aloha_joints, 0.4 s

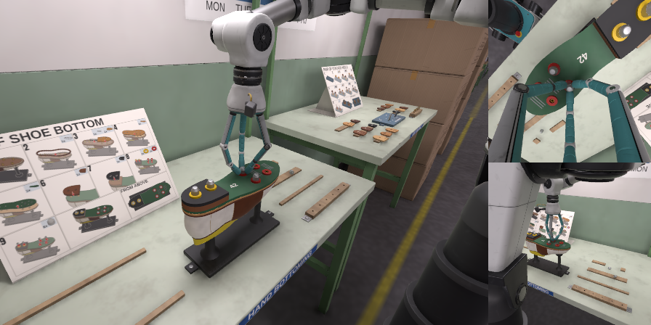R joints 97 21 -112 92 -84 71 -114, 485 6 189, 0 0 -100, 100 5 0, 10, tips 0 -12 199, 11 5 200, -9 6 199. Torso joints 455. Base. Camera 242 495 482, 39 -80 -45, -89 -46 5
[1.701, 0.375, -1.958, 1.612, -1.472, 1.231, -1.988, 0.06, 0.000, -0.012, 0.199, 0.011, 0.005, 0.200, -0.009, 0.006, 0.199, 0.455, 0.000, 0.000, 0.000]

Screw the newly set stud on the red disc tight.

[1.729, 0.367, -1.997, 1.616, -1.444, 1.197, -0.979, 0.00, 0.000, 0.003, 0.193, -0.012, -0.006, 0.189, 0.011, -0.006, 0.190, 0.454, 0.000, 0.000, 0.000]
